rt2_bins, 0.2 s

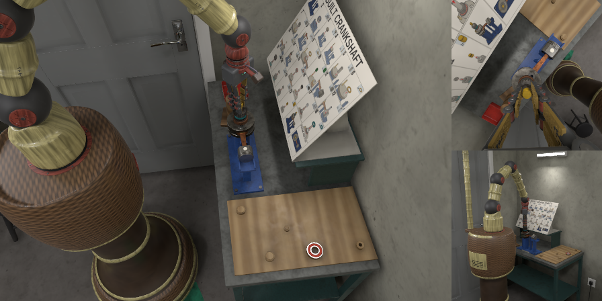R 588 -1 267, -1 0 -100, -93 -38 1, 21. Base. Camera 302 -709 1096, 17 55 -82, 92 -39 -7

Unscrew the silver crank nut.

0 128 128 128 128 128 210 225 128 128 128
